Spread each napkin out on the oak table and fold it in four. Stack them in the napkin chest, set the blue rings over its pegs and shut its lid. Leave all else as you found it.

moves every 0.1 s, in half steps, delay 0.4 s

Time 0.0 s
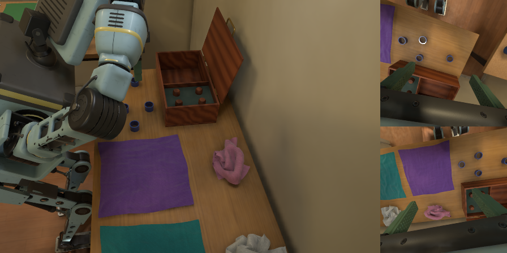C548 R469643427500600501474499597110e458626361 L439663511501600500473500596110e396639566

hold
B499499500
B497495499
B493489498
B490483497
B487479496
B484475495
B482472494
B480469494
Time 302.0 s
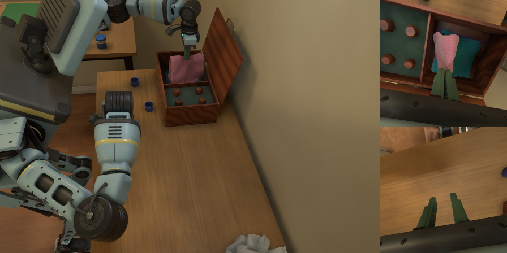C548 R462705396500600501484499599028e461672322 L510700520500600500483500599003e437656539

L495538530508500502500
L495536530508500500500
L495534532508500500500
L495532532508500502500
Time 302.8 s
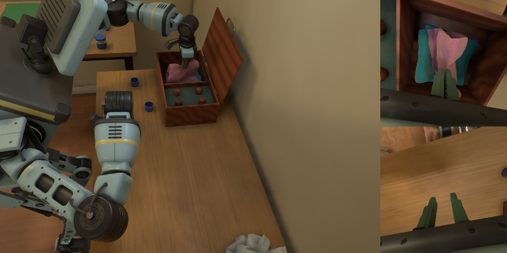C548 R462705396500600501484499599028e461672322 L509717529498599511483489598003e436662544

L494526538508500500500
L494526536506500502500
L494524534506500502500
L495520530506500500500
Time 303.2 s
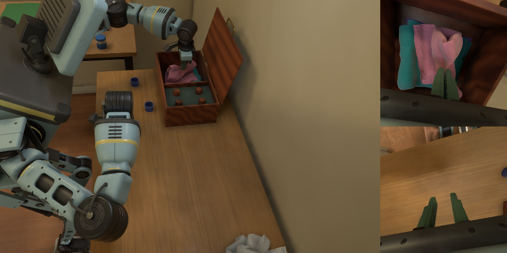C548 R462705396500600500484499599028e461672322 L507724537497599516483483597003e434664546

L495516524506500500500
L495512518
L498508510502500500500
hold
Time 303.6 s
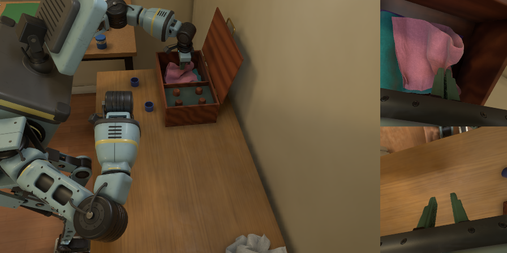C548 R462705396500600500484500599028e461672322 L506729545496598521483478596003e433667548

hold
hold
L500498500500500500523
hold
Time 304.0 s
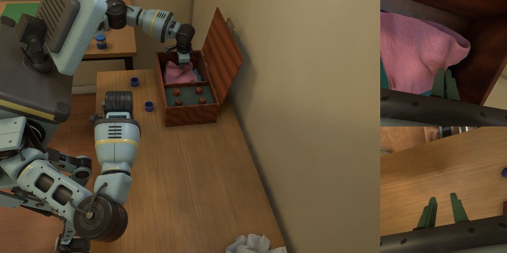C548 R462705396500600500484500599028e461672322 L505732548496597524484476596003e433668549

hold
hold
hold
hold
hold
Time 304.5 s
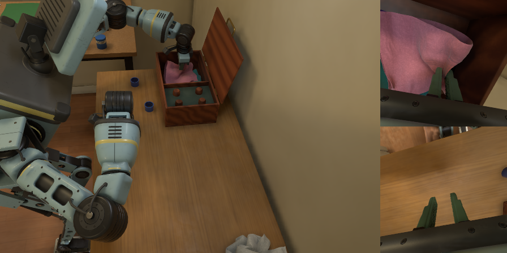C548 R462705396500600500484499599028e461672322 L505731548496597524484476596023e433668549

hold
L500492502
L500480506
L500462504496500500500
L500444496494500500500e492474500
L503432488492500498500e494464496
L503432484490500498500
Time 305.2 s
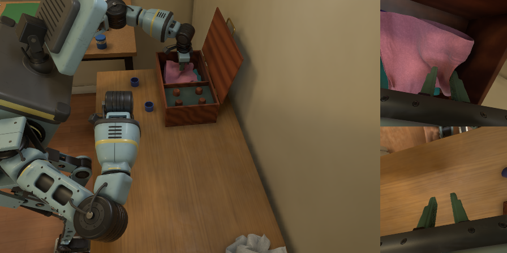C548 R462705396500600500484500599028e461672322 L505729549496597524484476596026e433667549

L501434482490500500500
L499436478490500500500
L497436474488500497500
L493436470488500497500
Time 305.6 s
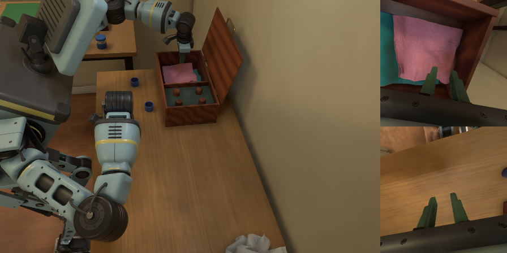C548 R462705396500600501484499599028e461672322 L506716547497598518483482597026e431661548

L493446472490500500500
L495462478492500500500
L497478486
L498490496498500500500
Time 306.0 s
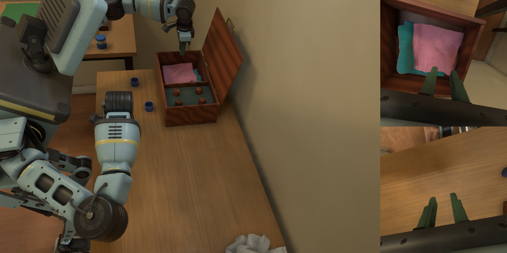C548 R462705396500600500484499599028e461672322 L505701541499600509483491598026e430656548

hold
hold
hold
hold
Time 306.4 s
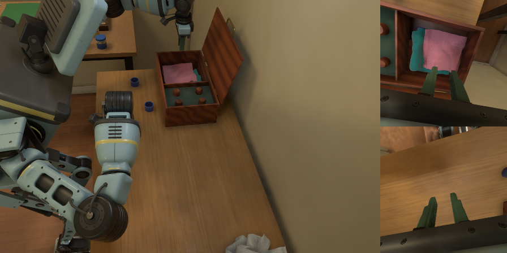C548 R462705396500600500484499599028e461672322 L504695538499600505483495598026e430654547

R520500497500500498497e494492494 L486500491500504500505e488492509
R542502492500502494500e490484490 L471500485498508500500e473492523
R563502489500502492500e491492488 L457500478498510500500e467496530
R575504487500502492500e494504492 L451500474496512500500e462498532
R583506486502502490500e496510496 L447498472496514500500
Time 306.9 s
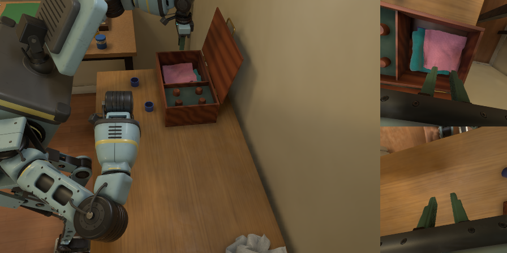C548 R464705396500600500484500599026e461671322 L503696537499600505485495599029e429653548

R585506486503502488500e498506498 L445500471496516500500
R585506484501502488500 L447500470496516500500
R585506484501502488500 L449500470496516502500
R587508484501502488500 L451500470496516502500
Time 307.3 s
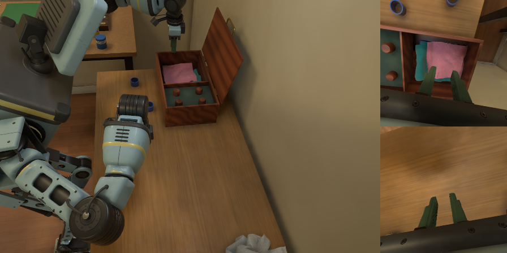C548 R482707392507600502486499599025e460671320 L491695531500600503495497600031e421652555

R587508484501504488500 L453500470498516502500
R585510484503504488500 L455500472498516500500
R585510482503504488500 L457502474498514500500
R585510482500504490500 L459506472500514502500
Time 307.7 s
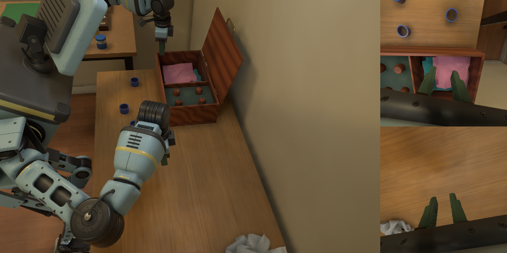C548 R499708389515599502488500599025e460673320 L481696525500600501506499600031e414653560

R587512484500504490500 L461510472500516502500e488496505
R587514484501504488500 L463512472500516500500
R583514482501504488500 L463512472500514500500
R577512482501504488500 L467512474498514502500
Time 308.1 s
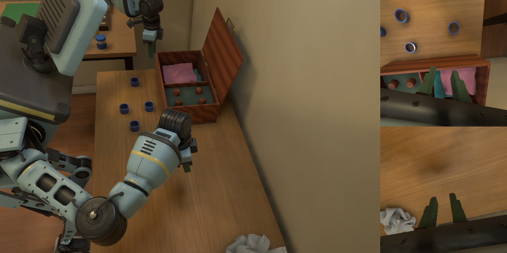C548 R517710384522597502491500600025e462675323 L471696519500600500518500598031e410654563

R569512485500502490500 L473510477498514502500
R554510490500502492500 L481510481500510500500
R540508494500502494500 L487508485500506500500
R522504495 L492504494500504500500
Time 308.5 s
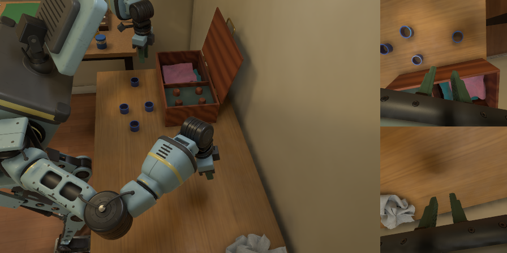C548 R536713380530595502494500600025e465676328 L463699513500600500529500596031e408654564

hold
hold
L500500500
hold
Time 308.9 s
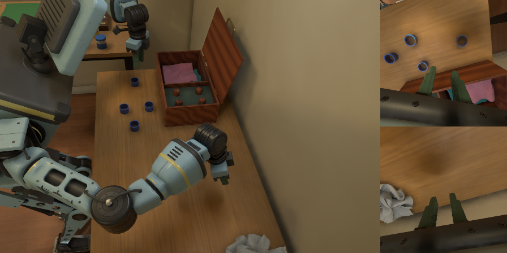C548 R545714378533594501495500600025e467677331 L460701510500600500535500594031e408655565

B501498500
B502493500
B503488500
B504482500
B506478501
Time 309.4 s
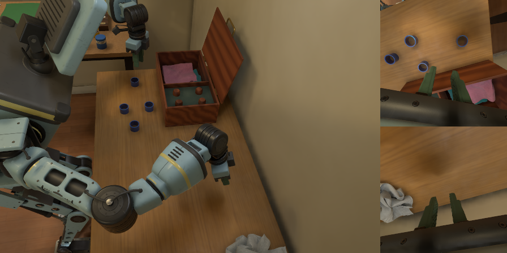C548 R545714378534594501495500600025e467677331 L460701510500600500535500594031e408655564

B507474501
B508470501
B508468500
B509466500
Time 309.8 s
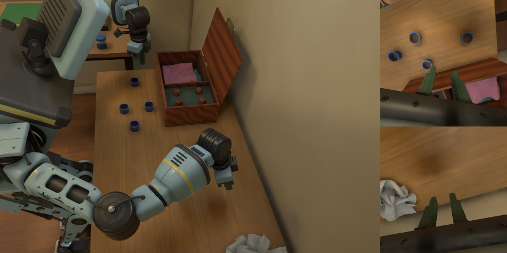C548 R548714371534594501495500600025e470677324 L463701503500600500535500594031e411655558

B509465501
B509464501
B509465501
B509466500
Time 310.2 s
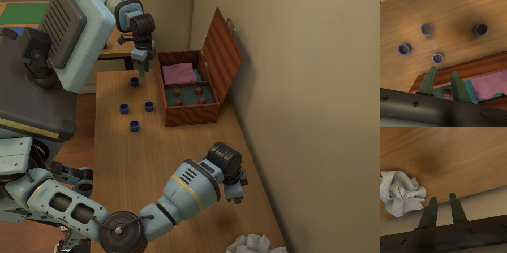C548 R554714358534594501495500600025e476677311 L469701489500600500535500594031e417655545

B509467500
B508470501
B507474501
B506477500
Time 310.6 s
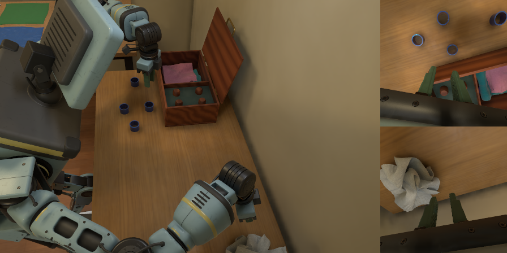C548 R562714342534594501495500600025e483677296 L477701473500600500534500594031e423655530

B505481500
B504486500
B502491500
hold
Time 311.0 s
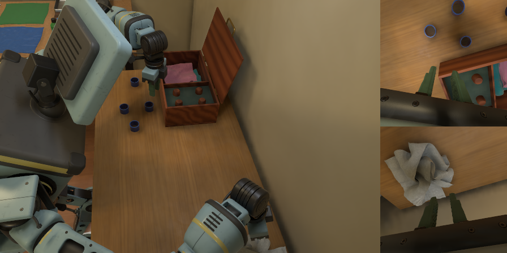C548 R567714332534594502495500600025e489677285 L481701464500600500534500594031e428655518

hold
hold
hold
hold
